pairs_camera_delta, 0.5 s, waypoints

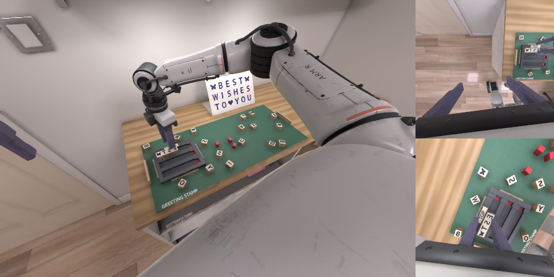R -156 15 555, 0 68 73, 68 54 -50, 36. L -377 52 217, 0 68 74, 82 -43 39, 128. Base. Camera 492, 0 -68 -74

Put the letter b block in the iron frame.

R: position x=-68 y=-6 z=+6 rotation rx=+0.1 ry=-34.7 rz=-37.6 | L: position x=+0 y=+0 z=+0 | base forward=+0 left=+0 turn_left=+0.0
